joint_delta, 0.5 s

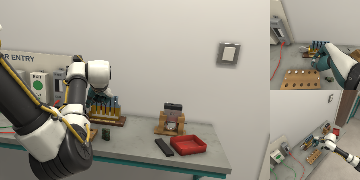R joints 7 29 109 29 -67 46, 514 -319 115, 22 44 -87, 89 -45 0, 0, tips 15 35 124, 17 56 126, 7 44 66, -10 40 59, -21 40 53. Torso joints 432. Base. Camera -321 -466 441, 96 -3 -29, -1 -100 7

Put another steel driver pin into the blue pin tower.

R699533307600461379499t501511496i502489496m500501496r500501498l500501498 B500500500
